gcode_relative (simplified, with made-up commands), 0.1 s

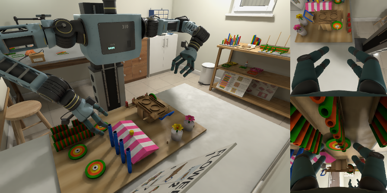R 357 -224 34, 16 57 -81, -96 28 0, 69, tips 19 -43 131, 19 42 131, -19 43 131, -19 -43 131. L 345 218 151, 2 -65 -76, -100 1 -4, 45, tips 18 31 131, 19 -31 131, -19 -31 131, -19 31 131. Base. Camera 829 -360 429, -69 51 -51, 59 80 0

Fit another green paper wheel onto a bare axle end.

T1 G91 G1 X0.0 Y0.0 Z0.0 A0.0 B0.0 C0.0 S67.0
T1 M100 (thumb) 0.0 4.1 -0.1
T1 M100 (index) 0.0 -4.3 -0.3
T1 M100 (middle) 0.0 -4.1 -0.2
T1 M100 (ring) 0.0 4.1 -0.2
T2 G91 G1 X0.0 Y0.0 Z0.0 A0.0 B0.0 C0.0 S45.7
